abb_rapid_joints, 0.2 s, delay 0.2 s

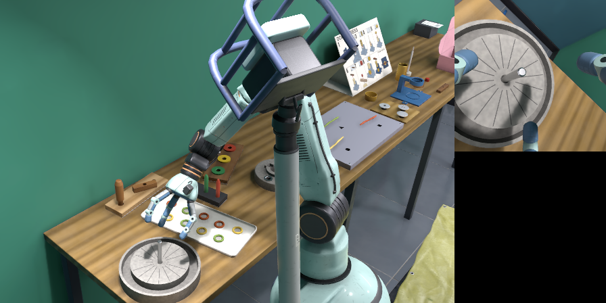R joints -13 8 129 63 51 -53, 308 258 168, -9 72 -69, 97 23 12, 102, tips 0 -62 147, 49 28 147, -50 29 147. Torso joints 261. Base. Camera -550 981 1140, 55 -63 -54, -73 -68 4
MoveAbsJ [-12.7,7.7,129.3,63.5,51.2,-53.1], vmax, fine, tool0;
g_MoveTo 101.7;
Set_thumb [0.0,-62.1,146.6];
Set_index [49.3,28.5,146.7];
Set_middle [-49.7,29.0,146.8];
Set_torso [260.6];
Set_base [0.0,0.0,0.0];

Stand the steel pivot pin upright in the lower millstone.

MoveAbsJ [-23.1,4.4,125.6,43.6,41.7,-31.9], vmax, fine, tool0;
g_MoveTo 70.8;
Set_thumb [0.0,-49.5,146.5];
Set_index [33.1,19.0,146.6];
Set_middle [-33.5,19.4,146.7];
